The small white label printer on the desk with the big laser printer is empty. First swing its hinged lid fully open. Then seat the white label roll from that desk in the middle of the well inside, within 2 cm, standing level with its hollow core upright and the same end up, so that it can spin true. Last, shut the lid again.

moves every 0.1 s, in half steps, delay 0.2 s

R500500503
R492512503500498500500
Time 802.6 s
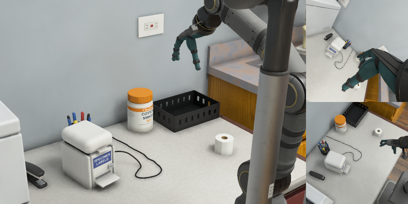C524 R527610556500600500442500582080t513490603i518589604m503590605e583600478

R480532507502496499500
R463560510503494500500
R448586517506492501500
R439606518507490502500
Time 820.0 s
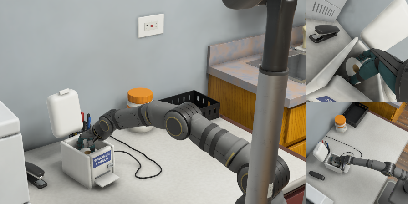C524 R445712605490599510432486572068t512497605i518578606m503579606e525645533

R496388508519496518500t500498500i500502500
R492404513526494525500
R491420514530494530500
R489432516531494532500
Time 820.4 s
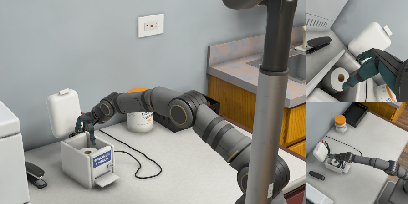C524 R444691606482597519433474570080t512492604i518586605m503586605e529632530

R488436514531494532500
R489438516530494530500
R488440514530492530500
R486440518529494533500e499500498
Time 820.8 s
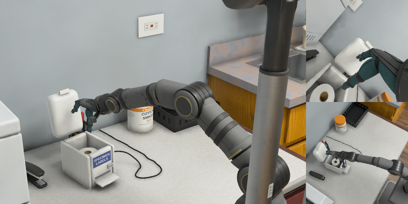C524 R442680609466588533437453561080t512492604i518586605m503586605e531627528

R481442524529494533500e491514504
R467450537527496530500
R453464550524498525500
R448486554516500518500
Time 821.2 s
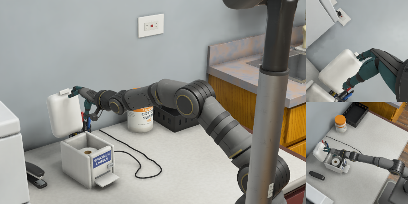C524 R439668612449573546446431549080t512492604i518586605m503586605e531627528

R448508551508502511500
R465526536504504505500
R483538520
R496532505
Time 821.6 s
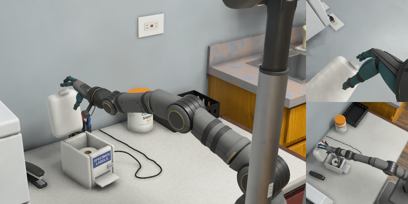C524 R430664621441561553454421540080t512492604i518586605m503586605e526643533

hold
hold
R501502502
hold
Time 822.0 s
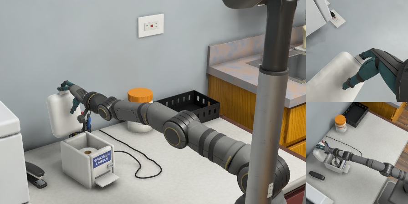C524 R427669623441560554456420540080t512492604i518587605m503586605e525653535

hold
R513498490499500498500
R526494478495500496500i499497500
R543488461491500492500
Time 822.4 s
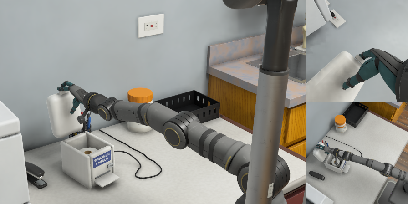C524 R427669623441560554456420540080t512492604i518588605m503586605e525652535

R555486447488500487500i499496501
R567486433485498484500
R578492424483498480500i500498501
R582502419480498480500
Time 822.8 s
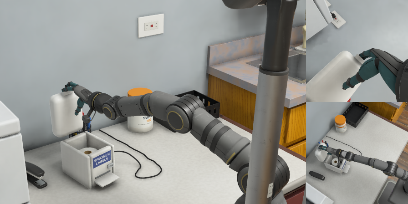C524 R435668616444565551452424544080t512492604i517586605m503586605e529631528

R582512419480500480500
R579530422485500484500
R575546427
R570564433i501500500
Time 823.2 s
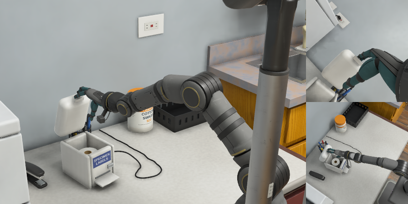C524 R449669602452576543444435551080t512492604i517585605m503586605e538614519

R563576438
R557588445499498498500
R550594453
R538594464
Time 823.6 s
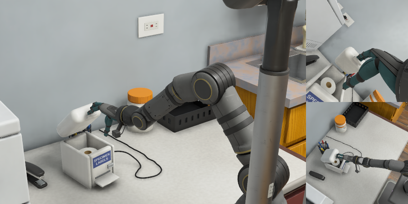C524 R460678591454578542442438552080t512492604i518585605m503586605e541610515

R528588474
R518574484
R513558490
R508544494i499500500
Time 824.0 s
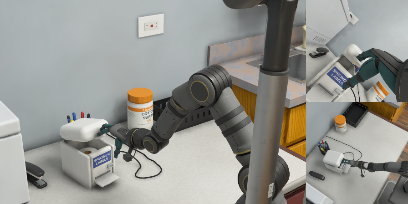C524 R467694584454578541441438552080t512492604i518586605m503586605e539613517

R505532496
R503520500
R501508502
hold
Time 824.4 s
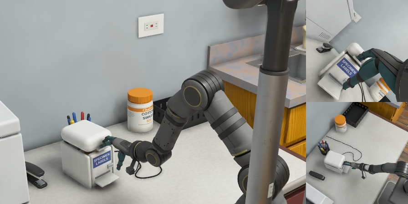C524 R469704582454579541441438552080t512492604i518586605m503586605e535617520

hold
R514486489t500498500i501502500m500502500
R531468475t500497499i501504499m500503500
R553442453
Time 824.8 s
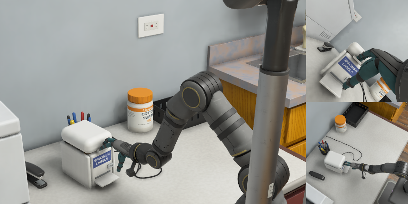C524 R469705582454579541441438552080t512492604i517586605m503587605e535618520

R566428441
R564432445
R551448457
R529470476i500499500
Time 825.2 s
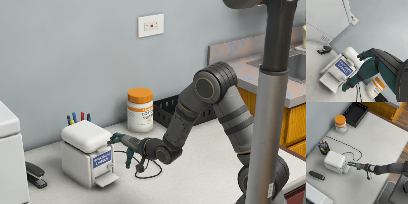C524 R478695574454578541441438552080t512489603i518590604m503589605e542609514

hold
hold
hold
hold
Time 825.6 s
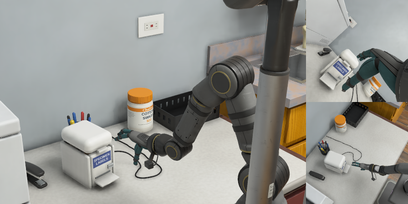C524 R483690570454579541441438552080t512489603i518589604m503589605e551603508

hold
hold
hold
hold
